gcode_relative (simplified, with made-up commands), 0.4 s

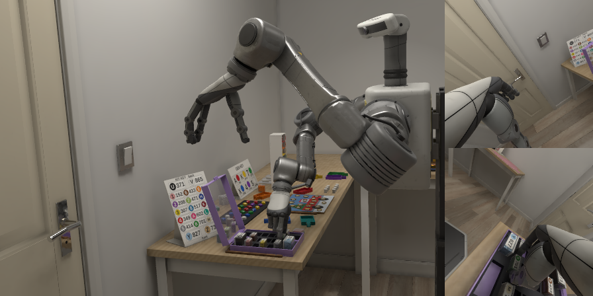R 418 -24 39, 3 -2 -100, 2 100 -2, 18, tips 15 26 134, 17 72 135, 7 49 68, -11 46 60. L 394 515 455, 0 0 -100, -100 0 0, 104, tips 9 10 133, 25 -112 135, 7 -113 135, -11 -113 131. Base. Camera -41 1554 609, 38 -91 -16, -93 -37 -6

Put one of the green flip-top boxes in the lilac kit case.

T1 G91 G1 X0.8 Y-0.6 Z-0.9 A0.5 B0.9 C0.0 S3.2
